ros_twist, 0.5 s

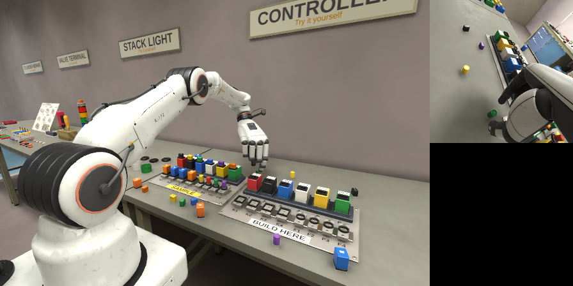R 719 -59 806, 0 0 -100, -67 -74 0, 25, tips 21 34 177, 22 98 178, 9 62 106, -14 57 94, -30 55 84. Base. Camera -85 -353 1150, 82 51 -28, 52 -85 -4

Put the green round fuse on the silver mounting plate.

twist: {linear: {x: -0.001, y: -0.004, z: -0.002}, angular: {x: 0.00, y: 0.00, z: 0.00}}
gripper: {position: 0.025}
thumb: {thumb_x: 0.000, thumb_y: 0.000, thumb_z: 0.000}
index: {index_x: 0.000, index_y: 0.000, index_z: 0.000}
middle: {middle_x: 0.000, middle_y: 0.000, middle_z: 0.000}
ring: {ring_x: 0.000, ring_y: 0.000, ring_z: 0.000}
little: {little_x: 0.000, little_y: 0.000, little_z: 0.000}
cmd_vel: {linear: {x: 0.000, y: 0.000}, angular: {z: 0.000}}
